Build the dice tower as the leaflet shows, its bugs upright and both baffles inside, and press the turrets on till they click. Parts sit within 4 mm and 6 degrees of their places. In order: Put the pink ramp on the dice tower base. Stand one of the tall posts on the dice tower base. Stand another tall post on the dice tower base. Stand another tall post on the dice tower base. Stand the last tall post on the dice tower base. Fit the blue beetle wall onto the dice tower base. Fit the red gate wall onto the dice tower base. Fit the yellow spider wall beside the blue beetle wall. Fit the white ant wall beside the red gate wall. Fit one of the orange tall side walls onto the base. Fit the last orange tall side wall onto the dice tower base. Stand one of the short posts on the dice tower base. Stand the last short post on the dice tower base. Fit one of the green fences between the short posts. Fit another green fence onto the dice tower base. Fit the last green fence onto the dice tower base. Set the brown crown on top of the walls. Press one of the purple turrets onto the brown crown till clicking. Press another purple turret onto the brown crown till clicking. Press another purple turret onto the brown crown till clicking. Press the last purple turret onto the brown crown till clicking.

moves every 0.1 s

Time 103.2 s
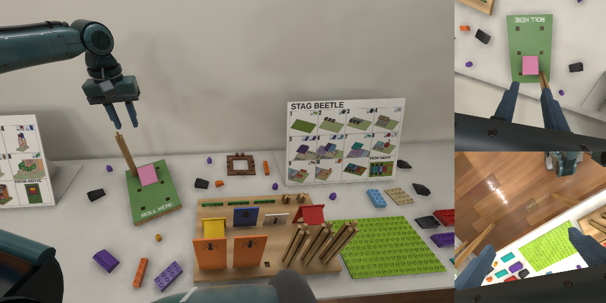C541 R610578261501600501404500527110e623517187 L433577364501600501401501484034e391522301

L559500464499532500500e507494505
L560503463500534500500e511495509
L559504464500535499500e515494512
L559505464499536499500e520492515
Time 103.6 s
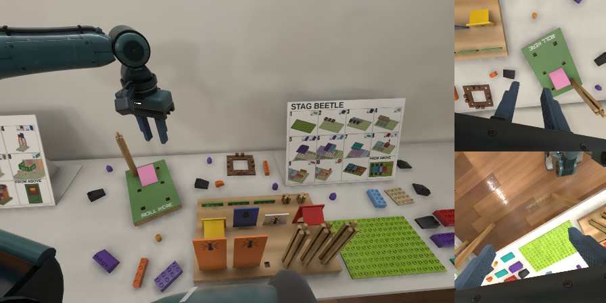C541 R610578261501600501404501527110e623517187 L458578349501600501405500532034e395519304

L558505464499536500500e526491518
L558505464499536500500e531491520
L559504464499536499500e536491521
L558503465500535499500e541491520
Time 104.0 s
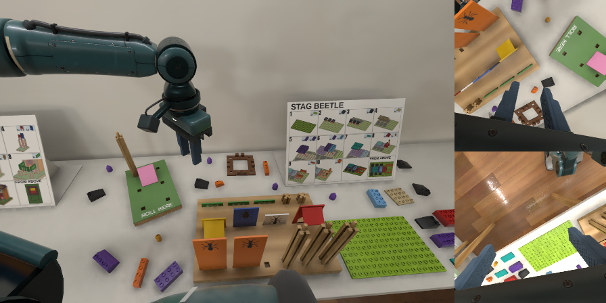C541 R610578261501600501404501527110e623516187 L479579336500600501429500570034e408515312

L559503464500534499500e547493520
L559503464500532500500e551494518
L559502464499530500500e555497516
L559502463499528500500e559497512
